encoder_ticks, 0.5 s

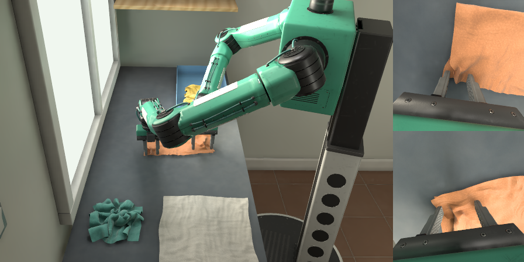R joints 62 20 -107 102 55 -72 -21, 413 -21 794, 1 0 -100, 92 39 1, 66. L joints 61 21 -93 75 67 -71 -8, 599 83 794, -1 0 -100, -92 -40 1, 35. Torso joints 756. Base. Camera 74 1309 1782, 22 -80 -55, -96 -29 3
2749,2276,828,3213,2679,1229,1813,66,2743,2281,993,2897,2810,1236,1955,35,756,0,0,2048

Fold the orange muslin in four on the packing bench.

2747,2276,826,3213,2674,1231,1815,66,2738,2280,991,2896,2809,1236,1957,27,756,0,0,2048
